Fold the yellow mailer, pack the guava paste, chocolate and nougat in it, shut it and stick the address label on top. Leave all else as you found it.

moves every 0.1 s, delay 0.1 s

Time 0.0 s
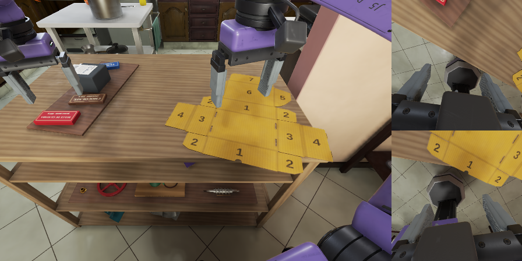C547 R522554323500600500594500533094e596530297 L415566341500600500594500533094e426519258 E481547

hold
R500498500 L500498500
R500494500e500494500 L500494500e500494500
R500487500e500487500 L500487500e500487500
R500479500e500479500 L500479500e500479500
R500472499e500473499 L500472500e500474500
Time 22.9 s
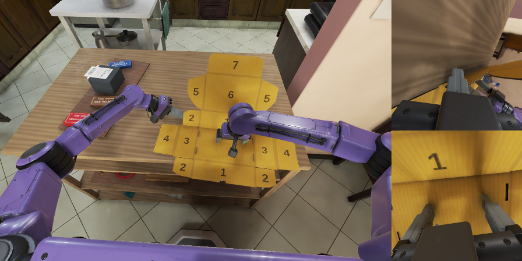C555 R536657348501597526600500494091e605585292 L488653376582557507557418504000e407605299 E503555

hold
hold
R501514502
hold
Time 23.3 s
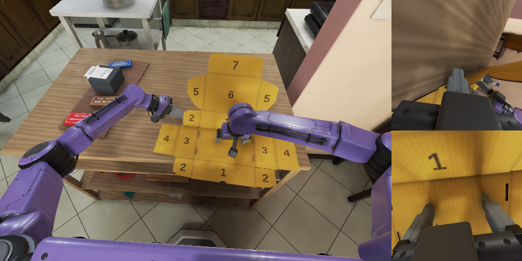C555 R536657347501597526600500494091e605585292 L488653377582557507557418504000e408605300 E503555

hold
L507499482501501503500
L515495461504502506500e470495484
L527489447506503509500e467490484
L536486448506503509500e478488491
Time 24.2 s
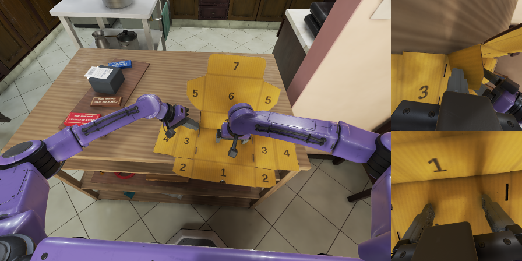C555 R536657348502597526600500494091e605585292 L504649358572568510569428494000e401601298 E503555

L534514512507503510500
L525514515507503509500
L515511513505502507500
L505507507e508501503
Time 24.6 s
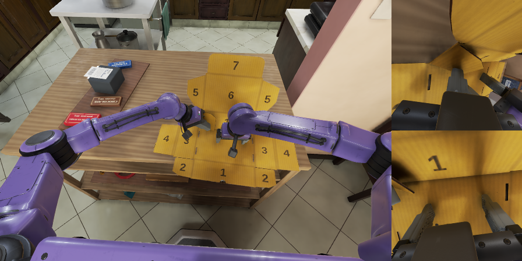C555 R535657347502597526600500494091e605585292 L515652360565574513576436486000e411599304 E503555

L483500496502500505500e486497495
L462495484503500506500e464491486
L448492473504500508500e450485479
L449492462504501509500e449483475
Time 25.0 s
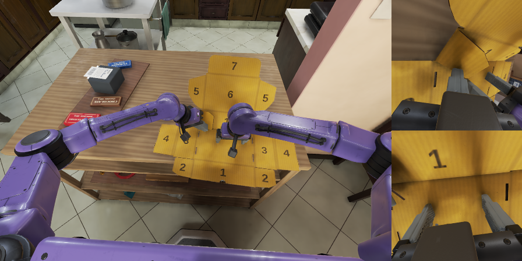C555 R535657347501597526600500494091e605585292 L509651358561578516579441483000e409598304 E503555

L463495452504501510500e457485476
L479498444504501510500e469489480
L498502439504501510500e484495489
L510504436504501509500e496501496
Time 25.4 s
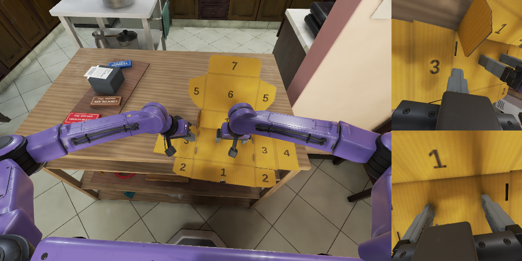C555 R536657348501597526600500494091e605585292 L498649342553582520585451480000e395593296 E503555

L518506435504500509500e507505504
L522506435504500509500e516508510
L523506435504500509500e524511514
L523507436504501509500e533514517
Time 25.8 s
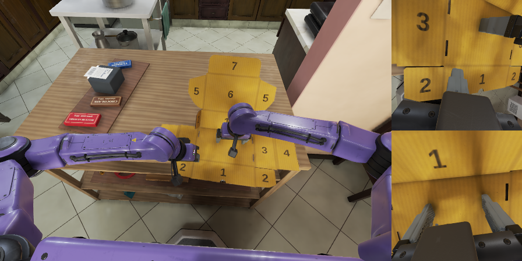C555 R535657348502597526600500494091e605585292 L503650321544586524589461477000e395594296 E503555

L523517439502500507500e535522514
L524529445501500504500e535530508
L525543463504500501500e533537500
L525550484510500499500
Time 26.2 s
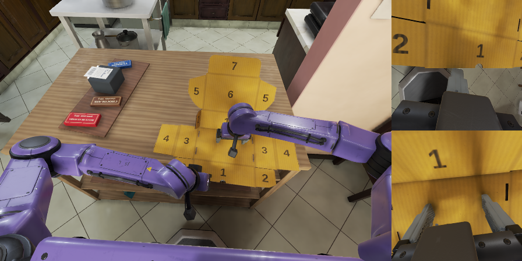C555 R535657347502597526600500494091e605585292 L510656301538588527592468476000e405600301 E503555

L522544510516500498500
L517530529518500497500
L511506537514501497500
L505484535
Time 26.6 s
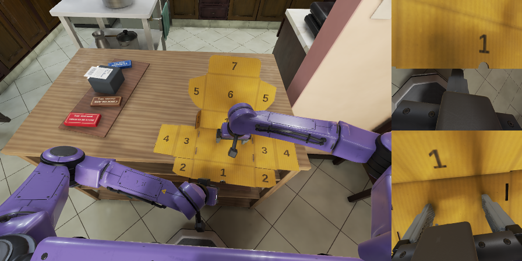C555 R535657347502597526600500494091e605585292 L517669303540582541591470471000e414610299 E503555

L500466529e494482508
L496454528
L493453531501500499500
L491457532500501497500
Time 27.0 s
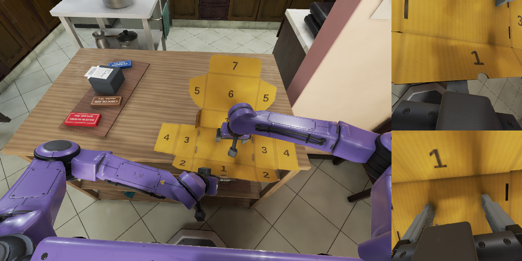C555 R536657348502596527600500494092e605586293 L517658310542579544590471468000e413606302 E503555

L490463534498502496500
L491469540497503495500e478474499
L496480546494503495500e484480499
L500491550493502495500
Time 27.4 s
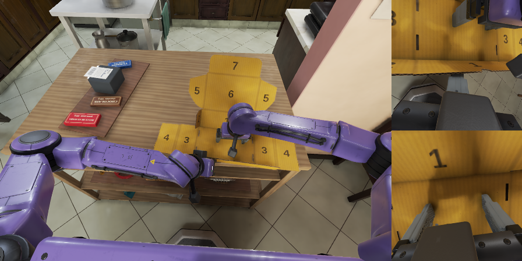C555 R536657348502596526600500494092e605585293 L514647319546579542588467467000e407597303 E503555

L503503548491501497500
L504509541491501498500
L503508530
L501505519497500500500
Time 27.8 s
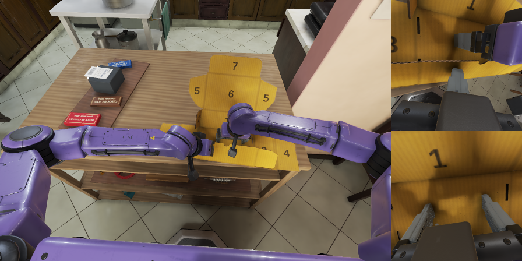C555 R535657348502597526600500494092e605585292 L515648332549581533586461468000e405594303 E503555

hold
L500501509500499500500
hold
hold
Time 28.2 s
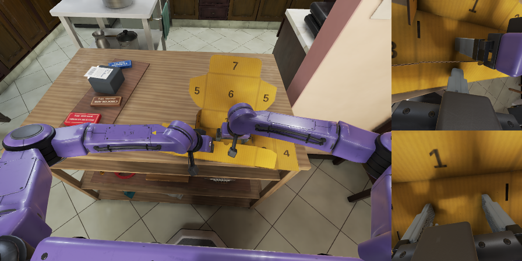C555 R536657348502596526600500494092e605585293 L515648334549582531586460469000e406593304 E503555

hold
hold
L498500505500499501500
L487495494495499504500
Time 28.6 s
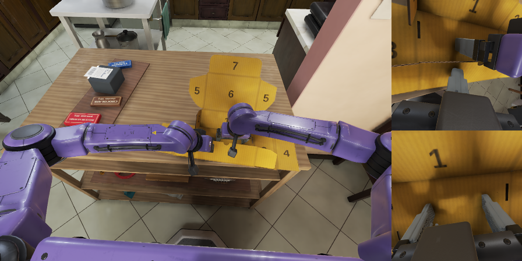C555 R536657348502596526600500494092e605585293 L515648334549582531586460469000e406593304 E503555

L474491481490498508500e487484497
L462491469485497511500e481480494
L456495465483496513500e479481492
L453504467483497513500e477484489
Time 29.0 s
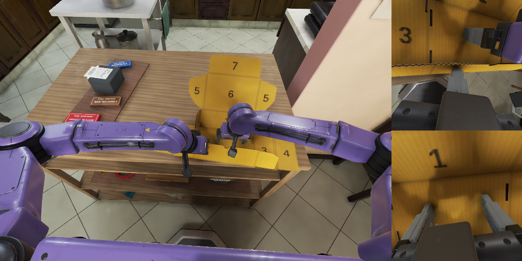C555 R535657348502597526600500494092e605585292 L508645327542588524590464475000e403589303 E503555

L451513474484497512500e475490485
L451522490488498509500e474497481
L455526508e475503479
L469520530497500502500e485503487
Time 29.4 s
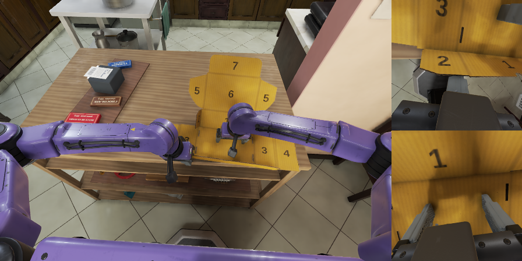C555 R535657348502597526600500494092e605585292 L493649319531595511594472482000e395586299 E503555

L487509546499500500500e499502499
L512499551500500498500
L533494547
L545495533501500497500
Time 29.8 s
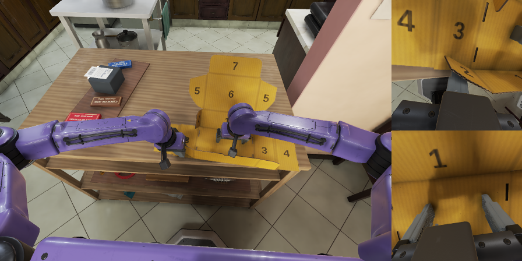C555 R536657348502597526600500494092e605585292 L489652331531595510594471483000e394587297 E503555

L549497518e538506523
L545502503502500497500
L540505492501500497500
L533509482501500497500
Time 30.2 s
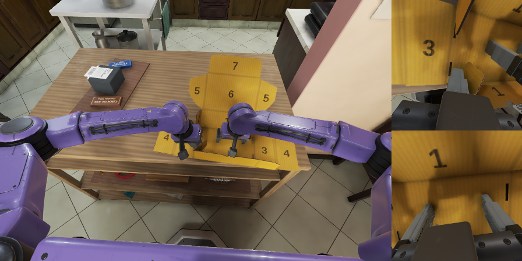C555 R536657348502597526600500494092e605585292 L503651336533594511593469482000e405588305 E503555

L526511477501500497500
L517509481
L509505489500500498540
L508500496500500499540
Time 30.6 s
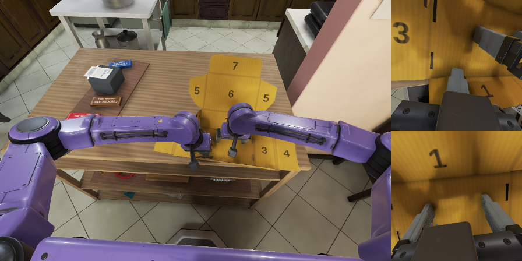C555 R535657348502597526600500494092e605585292 L511653330535593512593467482000e410590307 E503555

L509497499499501500540
L507494502499501500500e505500502
L502493506500500501500
L494495509502499503500
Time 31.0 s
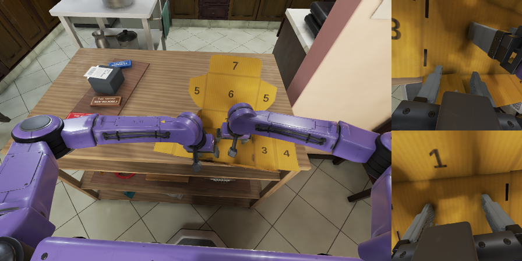C555 R535657348502597526600500494092e605585292 L513652329536593512592467481054e412590308 E503555

L488498511505498507500
L484500511506498509500
L482502513508497511522
L478508518511496513500
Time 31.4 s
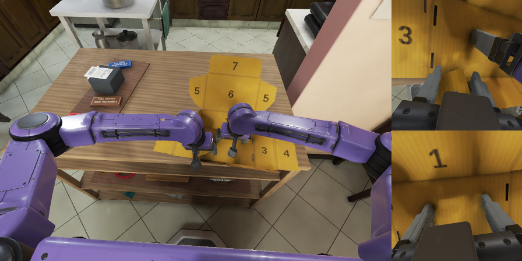C555 R535658348502597526600500494092e605585292 L510650331530594517595473481056e412588308 E503555

L473515524515495515500e503497502
L477515530518494515500
L482515535518494515500
L491512541514495511500
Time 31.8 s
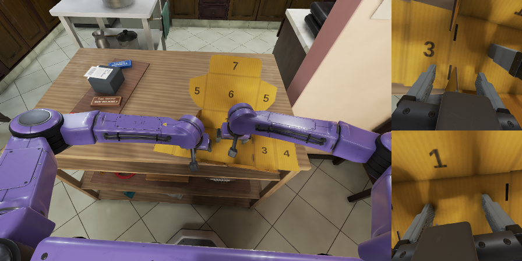C555 R536657348502597526600500494092e605585292 L503654338514593533598491484076e413586309 E503555

L498510543e517503505
R501511500 L501517533e512510502
R502507500 L501523520
R504493500 L501522508
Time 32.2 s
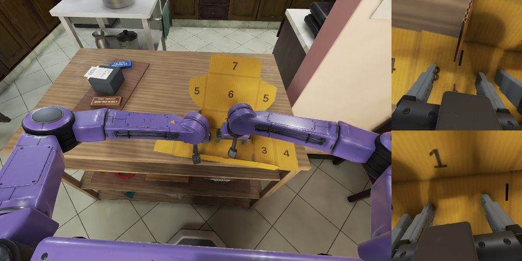C555 R535657348502597526600500494092e605585292 L502656350506591542599500487076e418586311 E503555

R506480500
R507477500
hold
hold
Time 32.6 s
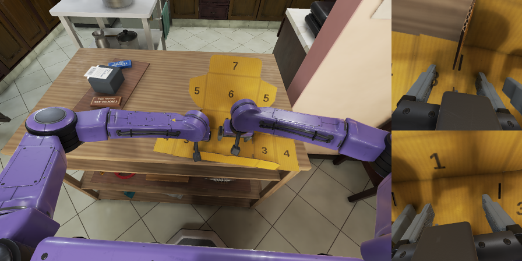C555 R537652347501597526600500494092e606583291 L502657351505591541599500487076e419586311 E503555

hold
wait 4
R500502503
hold
hold
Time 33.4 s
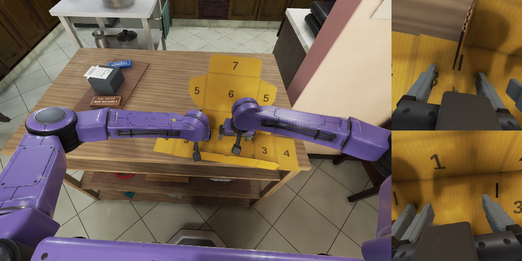C555 R537651347501597526600500494092e607581291 L502657351505591541599500487076e419586311 E503555

hold
hold
R517497495499500506466e521503481
R534492488498500512460e540503461
R550488483497500517460
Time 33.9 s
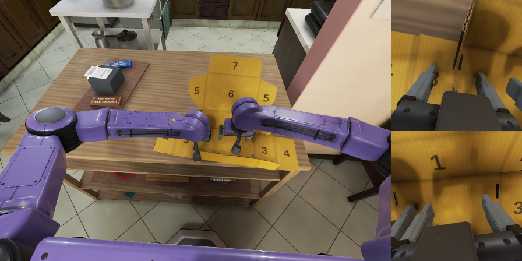C555 R538651347501597526600501494082e608582290 L502657351505591541599500487076e420586311 E503555

R555487480497499520460
R555488479497499520460
R554489477497499520486
R553492474497499520500
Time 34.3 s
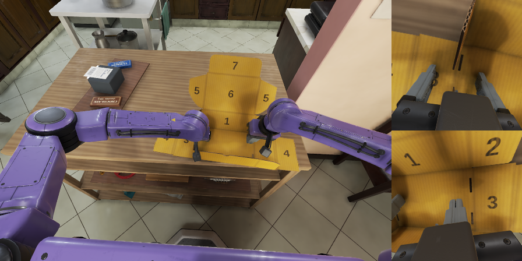C555 R554647341481596523598521494000e624581271 L502657351505591541599500487076e419586311 E503555

R552495470497500521500
R551498468497500521500
R548499465497500520500
R538502455496499518500
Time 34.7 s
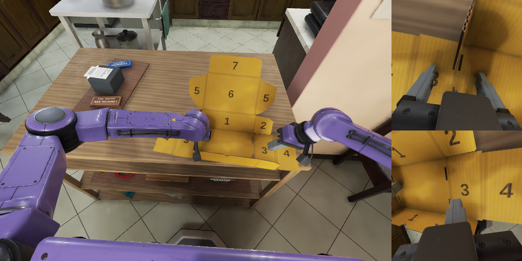C555 R570645331460590520591542494000e633578249 L502657351505591541599500487076e419586311 E503555

R523506445494499516500
R504512442494499514500
R489516450494499512500
R471519474494499511500
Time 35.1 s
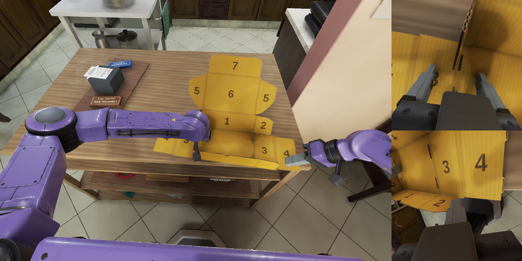C555 R580646315444581516581557492000e634574231 L502657351505591541599500487076e419586311 E503555

R461519502494499511500
R466515532496497508500
R478511552497495506500
R479508560499493504500e491522564
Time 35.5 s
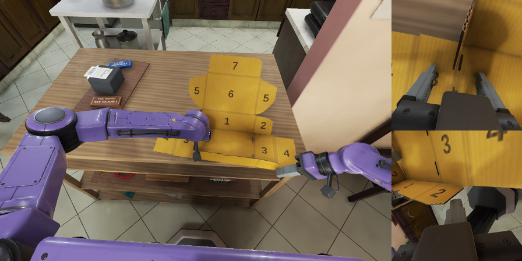C555 R570651311435575511574566489000e635576235 L502657351505591541599500487076e419586311 E503555

R467509558499492503500
R459506545500492502500
R456504529500493502500
R457504513501493502500
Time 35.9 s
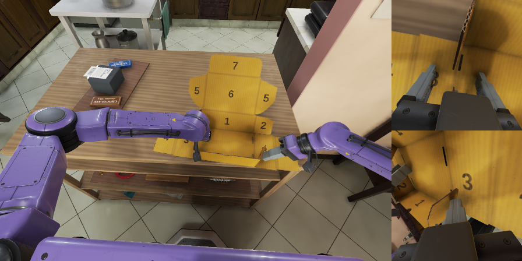C555 R562653328431572504572569495000e631582254 L502657350505591541599500487076e420586310 E503555

R461504501501493502500
R465503490501493502500
R470503484500493502500
R479502486500495502500
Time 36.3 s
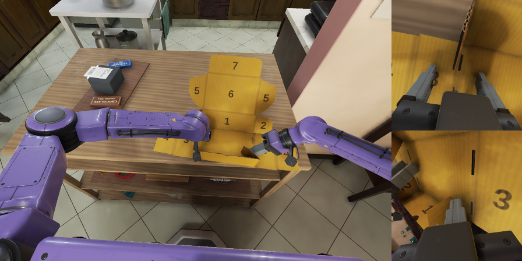C555 R549654330429571499571571501000e628585263 L502657351505591541599500487076e419586311 E503555

R492501493
R516499505500502502500
R538496517500506503500
R555494526500509504500e507499483
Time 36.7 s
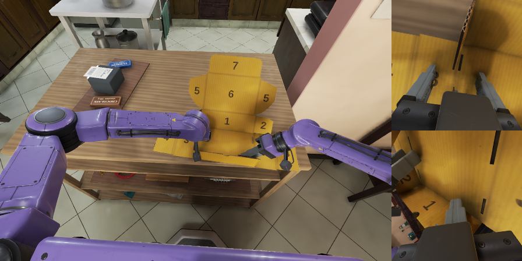C555 R545654326428570497569572504000e628585263 L502657351505591541599500487076e420586311 E503555

R561494532500510505500
R562497536500510505500
R560498539500511505500
R560499541501511505500
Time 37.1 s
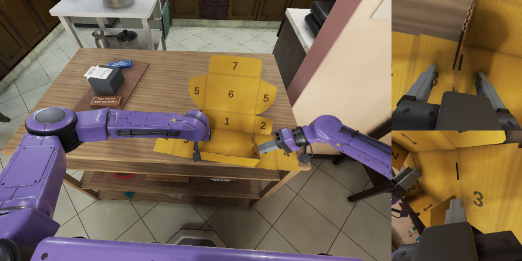C555 R563653335425566504566575497000e629585259 L502657351505591541599500487076e419586311 E503555

R558500543501511505500
R549501550501511505500
R537503559500511504500
R521503567500511504500e469519547
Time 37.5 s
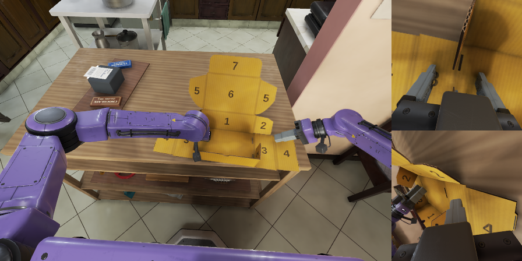C555 R583652350422561515560579489000e625588266 L502657351505591541599500487076e419586311 E503555

R505504568500510504500
R482505549501508503500
R464506527
R465505510
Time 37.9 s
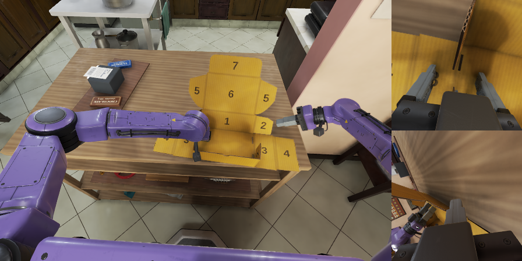C555 R585653367421558522555582484000e617592278 L502657350505591541599500487076e419586311 E503555

R477503502
hold
hold
hold
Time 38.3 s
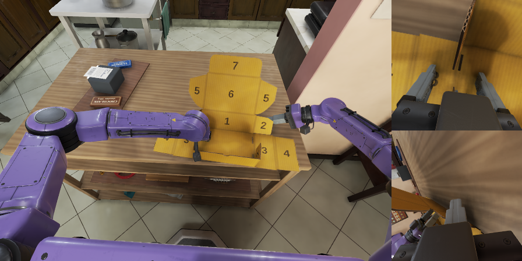C555 R577653369422557524555582484000e617592278 L502657351505591541599500487076e420586311 E503555

hold
R496500488499500499500
R493497475499501499500
R490496462499502498500
